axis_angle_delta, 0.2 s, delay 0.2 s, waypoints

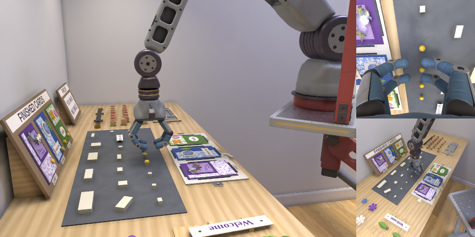R 660 315 41, -1 -1 -100, 74 67 -2, 21, tips 18 -19 130, 18 18 130, -18 18 131, -18 -18 131. Base. Camera 142 1018 351, 50 -83 -24, -86 -52 0

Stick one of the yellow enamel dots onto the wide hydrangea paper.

position: 0.0 2.3 -1.2; rotation: 0.98 -0.17 0.09 0.2; gripper: 2.2; thumb: 0.0 0.0 0.0; index: 0.0 0.0 0.0; middle: 0.0 0.0 0.0; ring: 0.0 0.0 0.0
base: 0.0 0.0 0.0
